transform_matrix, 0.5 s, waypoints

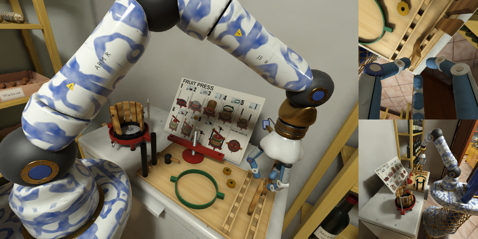R 411 -360 166, 0 0 -100, 8 -100 0, 31, tips 0 -23 146, 20 12 146, -20 11 146. Base. Camera 9 -330 514, 72 48 -50, 58 -81 5
matrix: 0.997 0.075 -0.001 0.411 0.075 -0.997 -0.001 -0.360 -0.001 0.001 -1.000 0.166; gripper: 0.031; thumb: 0.000 -0.023 0.146; index: 0.020 0.012 0.146; middle: -0.020 0.011 0.146
base: 0.000 0.000 0.000

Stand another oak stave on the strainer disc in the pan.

matrix: 0.995 0.097 0.003 0.408 0.097 -0.995 0.001 -0.359 0.003 -0.001 -1.000 0.135; gripper: 0.016; thumb: 0.000 -0.019 0.146; index: 0.016 0.010 0.146; middle: -0.016 0.010 0.146
